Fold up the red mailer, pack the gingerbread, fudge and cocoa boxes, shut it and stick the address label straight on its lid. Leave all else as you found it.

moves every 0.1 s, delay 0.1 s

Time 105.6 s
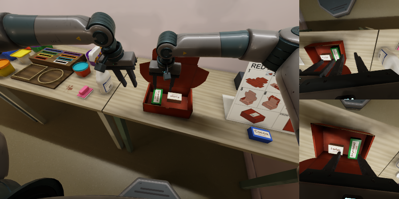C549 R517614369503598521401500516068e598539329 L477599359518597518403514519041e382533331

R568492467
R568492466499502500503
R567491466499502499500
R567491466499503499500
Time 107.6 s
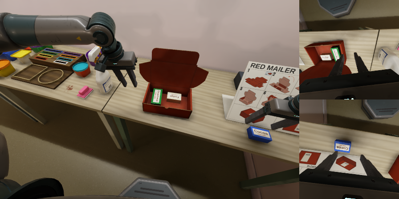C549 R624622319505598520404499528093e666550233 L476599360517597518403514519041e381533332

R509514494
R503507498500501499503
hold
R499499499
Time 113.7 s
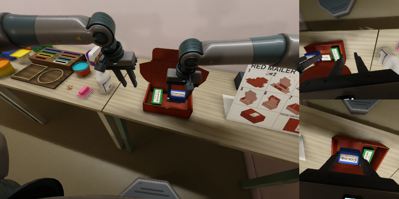C549 R534615356504598520401501517078e613539322 L477599359517597518403514519041e382533331

hold
hold
hold
hold
hold
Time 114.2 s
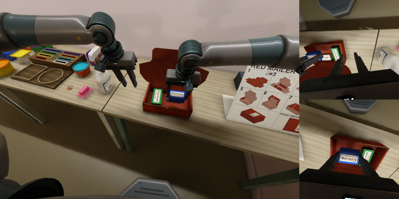C549 R533616356503598520401500516078e613539322 L477599360517597518403514519041e382533331

R501499498
hold
hold
R501499499
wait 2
R499522504500503500500
R497544509500505500500
R497561508
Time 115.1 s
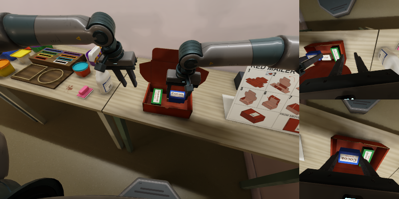C549 R534617356503598520401500517078e613540322 L477599360517597518403514519041e382533331

R499561504
R500545499501500500500
R501526498
R500507498
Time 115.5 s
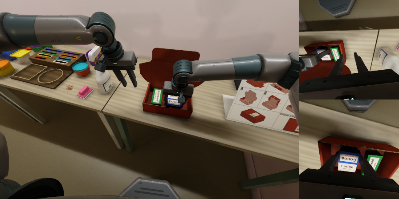C549 R533635358504598519402500520078e610553324 L477599359517597518403514519041e382533331

R500499499500500500508
R500499499
R500494500 L501498502500501500506
R500474499 L505489512502508501500
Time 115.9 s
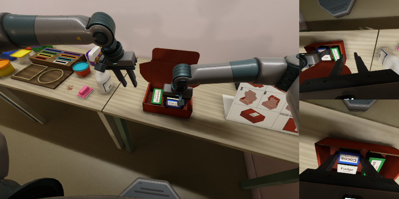C549 R533638358504598520402500520086e610554324 L477599360517597518403514519041e382533331

R500451499 L510479525504516502506
R500433500e504457497 L514473535506521502500
R501427501499500500497 L516472540506524503507
R501426506497500500500 L516472542506524503500
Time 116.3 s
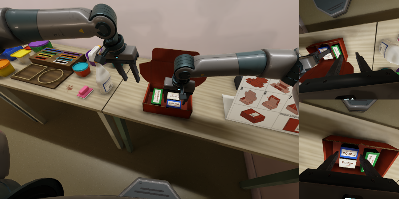C549 R533626358504598520402500520086e611547324 L479594366518596519406512532053e384531333

R501427510495500501497 L516473542507525503507
R501427516494500501500 L516476542507525503500
R500428520493500502497 L515480541507525502505e524495511
R500430525493500501500 L515490539507523502500
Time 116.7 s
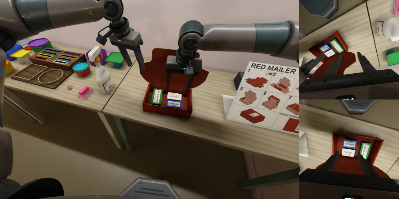C549 R533602362503599516402500520080e611533322 L484585380521596519419506558067e391529336

R501433529493500501497 L513498535506520502500
R501435533494500501500 L508501520
R501437536494500502497 L502500506502504501500
R501441537494500502500 L499498497
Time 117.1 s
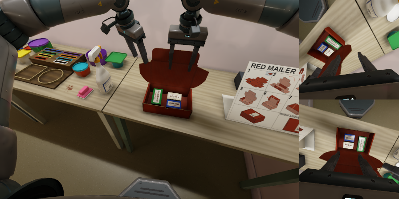C549 R533583370502600509402500520074e605522323 L488583391523595520433501574072e398529339

R501448535495500501497
R501467527496500500500
R501486517498500500497
hold
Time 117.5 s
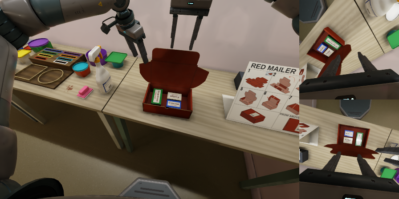C549 R533563383500600501402500520068e594515325 L488583391523595521434500575072e398529339

R502500503500500500497
R501500500
R500500499501500500497e498498500
hold
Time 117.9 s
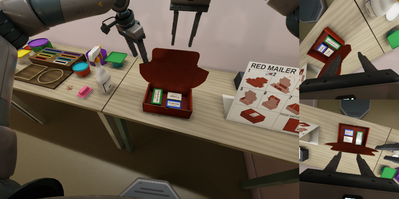C549 R534562385500600500402500520062e591515326 L488583391523595521434500575072e397529339

R500499499501500500497
R501499499500500500500
R501499499500500500497
hold
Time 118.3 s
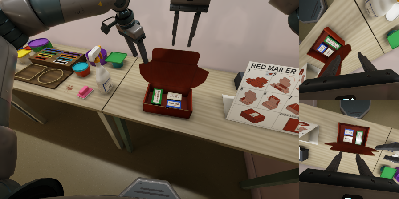C549 R534563385500600500402500520056e592514325 L488583391523595521434500575072e398529339

R500499498500500500497
L502499499
R500499498500500500497
hold
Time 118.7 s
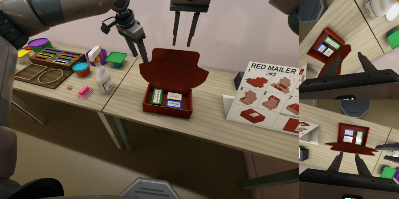C549 R534562385500600500402500520050e592514325 L488583391523595521434500575072e398529339

R501499499500500500497
hold
R501499499500500500497
hold
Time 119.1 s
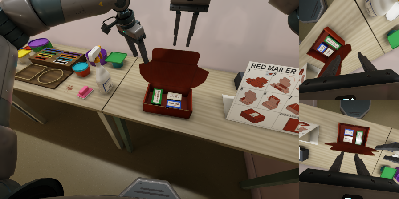C549 R534562385500600500402500520044e591514325 L489583391523595521434500575072e398529339

R500500498500500500497
hold
R500499498500500500497
hold
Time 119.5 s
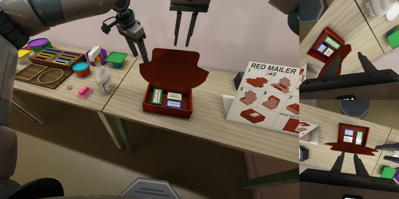C549 R534563385500600500402500520038e591514325 L489583391523595521434500575072e398529339

R501500499500500500495
R500507498 L500498500498500500500
R500516497 L500498501497500500500
R500519495
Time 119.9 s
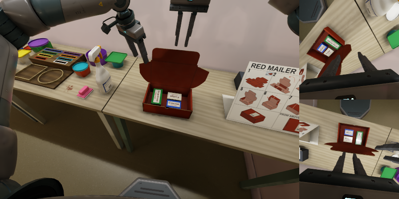C549 R534563385500600500402500520030e592515325 L489583392523595520434500575072e398529339

R500517494
R499510490
R498507485
R497509482500500500500
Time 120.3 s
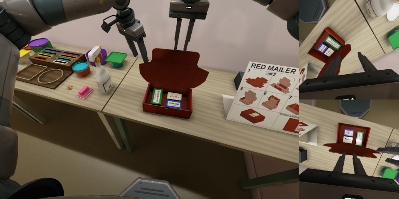C549 R533567384500600500402500520030e594517326 L488583392523596518434502575072e399529340

R497510480501500500500
R496513477503500499500
R496517474505500499500
R496522473507500499500
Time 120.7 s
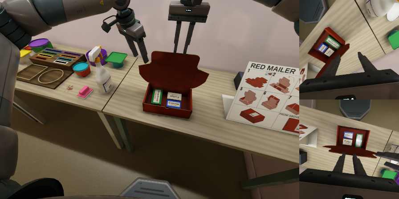C549 R532568379500600502402500520030e597517325 L489583392523596518434502575072e399529340

R496527474509500498500
R497532479510500498500
R497533483512500497500
R498530486513500497500
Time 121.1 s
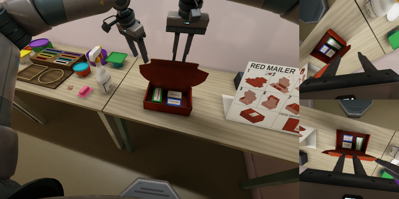C549 R530574370503599512402500520030e603518323 L489583393523596518434502575072e399529341

R498528488513500497500
R499529492512500498500e506509500
R501530498511500498500 L500499498
R502530505509499498500
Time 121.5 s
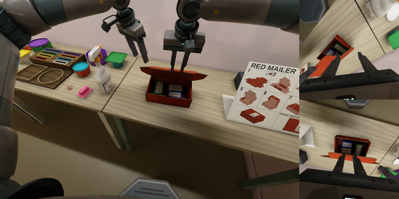C549 R530582366506597525402500520030e606520321 L489583392523596518434502575072e399529340

R503528509507499499500
R502520508505500499500
R502507504503500500500
R502482495499498501500
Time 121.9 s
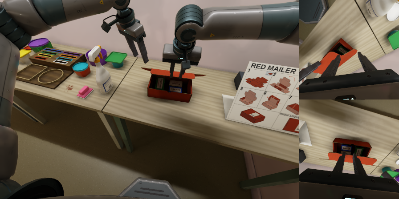C549 R530593368507593536402500520030e607524322 L489583392523596518434502575072e399529340

R504458487496495502505
R511444486495488504500
R520443489495482505510
R530451494496478505500
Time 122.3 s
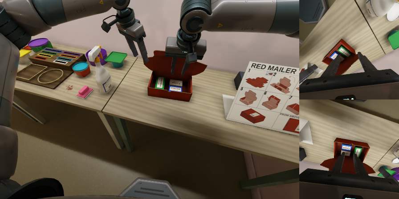C549 R532583366504594534401499515035e611520319 L489583392523596518434502575072e399529340

R538461499497476505504
R546475505498475503500
R553489509499474500503e539514472
R558500513500474498500
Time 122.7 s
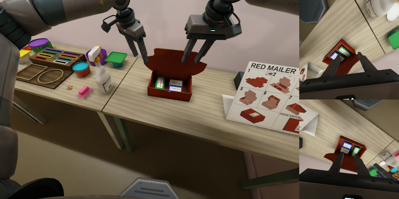C549 R543569365490595529401493489044e624520309 L489583392523596518434502575072e399529340

R559506515500475497509
R555518517501479497500
R548529519501484496516
R532535517501492497500
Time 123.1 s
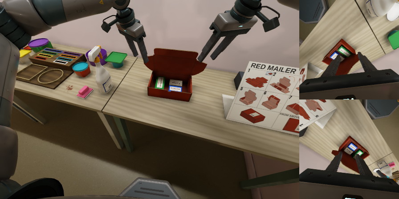C549 R559570369485596525407495464056e636526301 L488583392523596518434502575072e399529340

R515534513502499497500
R503524507
R499512503501502499500
hold
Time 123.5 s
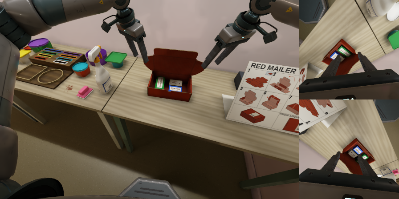C549 R569581375485596525410498456072e638533299 L488583392523596518434502575072e398529340

hold
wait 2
R499499499
R498499499 L499499499
hold
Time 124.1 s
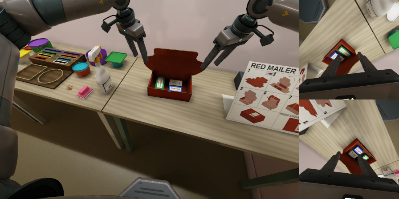C549 R569583376486596526410498457072e638533300 L488583392523596518434502575072e399529340

hold
hold
R494476502501505499492 L503513497504492498492
R489454505502509499484e484473510 L506527495508485496485
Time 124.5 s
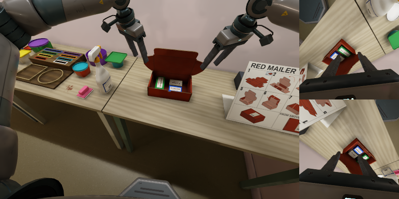C549 R569583376486596526410499457072e638533300 L488583392523596518434502575072e399529340

R485443507502512498500e478465513 L509538493510480494500
R482449507502513498493e476468514 L510539493511479494492
R478463510501514499500e472474518 L512540493512479494500
R474477512501516500495 L513541492512478494493
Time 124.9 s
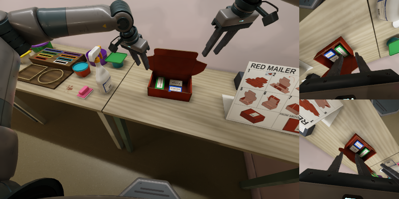C549 R565568378491595529405501468049e633524303 L491593391522592532421498561049e396533340

R469491514501516500500 L513541492512478493500
R467500515501516500497 L513541492511478493492
R466505515501516500500 L512542494511478493500
R466506515501516500496 L512542496511479493496
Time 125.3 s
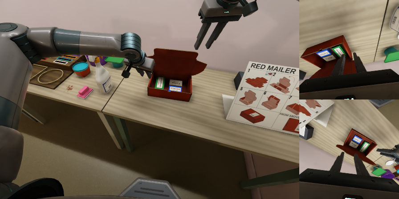C549 R555564383497595531401501487041e623519310 L495609389517585550407498536034e399542342

R467505514501516501500 L511540502509484495500
R467504514501516501497 L510535509506489496500
R467504514501516501500 L506529516503495498500
R468504514500515500496 L504524519501500500500
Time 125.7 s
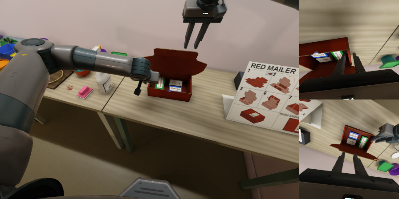C549 R545566388502595531400501504034e611517317 L499621389512579560402500520030e407553345

R474503511500512500500 L502518516
R482501507501509500500 L501512511
R491500503 L501506505500501500500
L501502501
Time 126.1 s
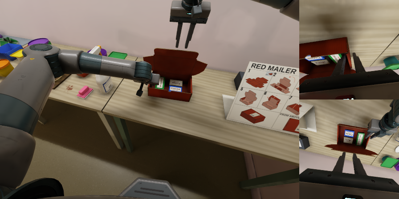C549 R536567392507595531402501519030e601516322 L500629395512579561402500520030e409558345

hold
L500499499500500500470
hold
hold
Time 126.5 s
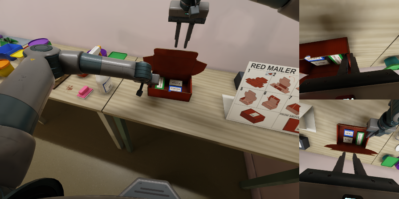C549 R535567392507595531402500520030e600516323 L500629395512579560402500520009e409558345

hold
L500499499
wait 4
L501499499
hold
hold
R501507500499500500500 L500501499
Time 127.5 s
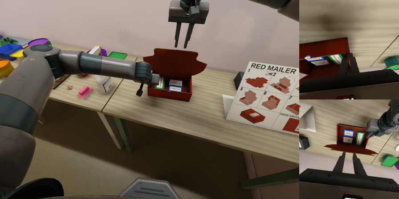C549 R535567392507595531402500520030e600516323 L500629395513579560402500520009e409558345

R501515500 L500503499
R501520499
R500520496
R498520489502500500500
